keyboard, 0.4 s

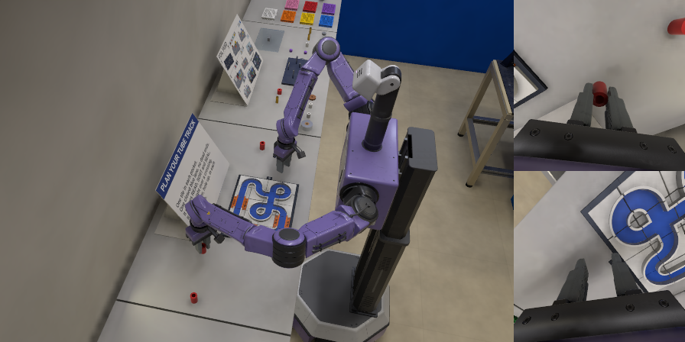R 150 1337 1291, 0 100 0, -62 0 -78, 38. L -149 1337 891, -1 100 0, -79 -1 -62, 22. Base. Camera 1425, 2 73 69, 100 -3 0

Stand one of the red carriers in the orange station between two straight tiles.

R> a25 r4 w59 q14 L> d38 r6 w78 e14 x22
